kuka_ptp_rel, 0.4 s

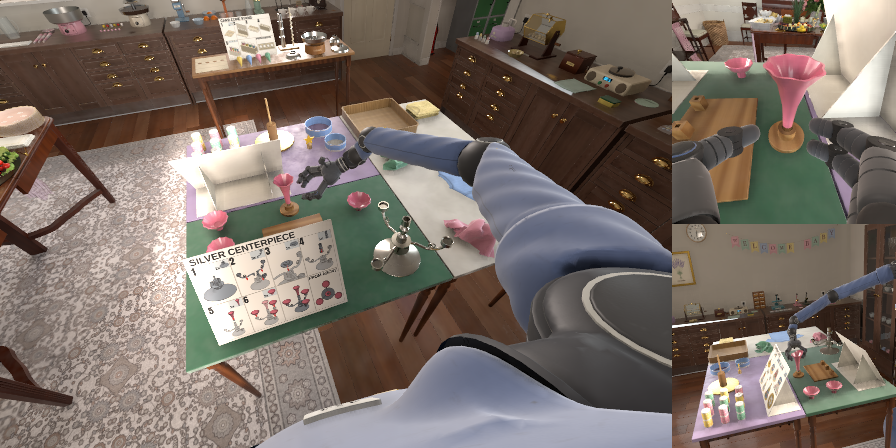R joints 64 41 -82 58 -43 42 122, 953 -269 112, 17 85 -50, 98 -19 0, 60, tips 0 -42 168, 15 40 169, -15 41 169. Torso joints 845. Base. Head -24 49. Camera 127 -65 880, 60 -25 -76, -41 -91 -2

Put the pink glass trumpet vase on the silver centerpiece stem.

PTP_REL {A1 -0.22, A2 -1.98, A3 -0.01, A4 -1.79, A5 0.25, A6 -0.32, A7 -0.16}
GRIP(49.3)
SET_thumb({thumb_x 0.0, thumb_y 4.7, thumb_z -7.9})
SET_index({index_x 0.0, index_y -5.2, index_z -8.9})
SET_middle({middle_x 0.0, middle_y -5.3, middle_z -8.9})
